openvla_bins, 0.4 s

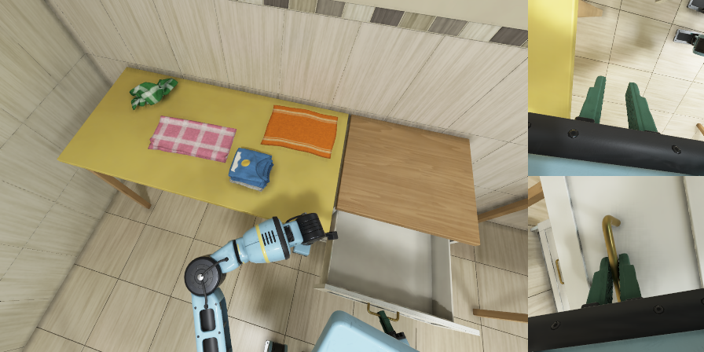R 488 575 975, -19 -74 65, 7 -67 -74, 10. L 129 237 844, 1 43 90, -28 87 -42, 26. Base. Camera 1787, -1 -43 -90

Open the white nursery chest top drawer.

127 131 127 128 128 128 0 128 128 128 128 128 128 61 128 128 128
